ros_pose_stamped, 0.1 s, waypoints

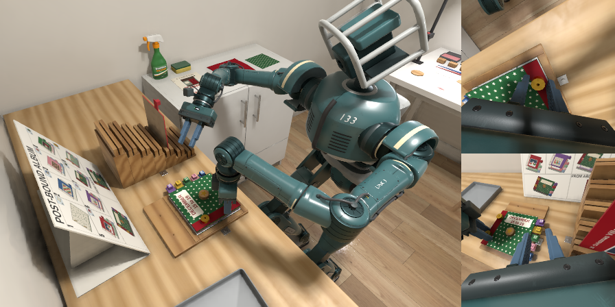R 516 -198 144, 67 47 -58, 58 -82 0, 28. L 489 16 50, 0 -1 -100, 54 84 -1, 33. Base. Camera 774 486 749, -39 -63 -67, -86 51 2
right_pose: {position: {x: 0.5164, y: -0.1980, z: 0.1435}, orientation: {x: -0.846, y: -0.268, z: -0.439, w: 0.138}}
right_gripper: {position: 0.0282}
left_pose: {position: {x: 0.4890, y: 0.0163, z: 0.0502}, orientation: {x: 0.280, y: 0.960, z: -0.003, w: 0.000}}
left_gripper: {position: 0.0331}
base: {forward: 0.0000, left: 0.0000, turn_left: 0.000}

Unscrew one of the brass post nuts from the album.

right_pose: {position: {x: 0.5162, y: -0.1975, z: 0.1444}, orientation: {x: -0.846, y: -0.268, z: -0.439, w: 0.138}}
left_pose: {position: {x: 0.4890, y: 0.0167, z: 0.0496}, orientation: {x: 0.426, y: 0.905, z: -0.003, w: 0.000}}
left_gripper: {position: 0.0211}
base: {forward: -0.0003, left: 0.0001, turn_left: 0.000}
